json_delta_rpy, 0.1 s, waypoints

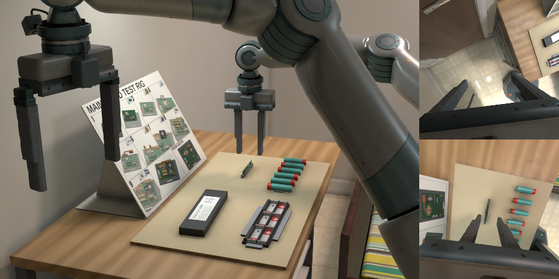R 736 -289 80, -1 0 -100, -95 -33 1, 46. L 560 457 307, 0 0 -100, 0 -100 0, 128. Base. Camera -47 962 599, 56 -76 -32, -81 -59 -1

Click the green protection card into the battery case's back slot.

{"right": {"position": {"x": 9.4, "y": -6.3, "z": -8.5}, "rotation": {"roll": -0.2, "pitch": -0.6, "yaw": -2.2}}, "left": {"position": {"x": -0.1, "y": 0.0, "z": -0.2}}, "base": {"forward": 0.4, "left": -0.5, "turn_left": 0.0}}
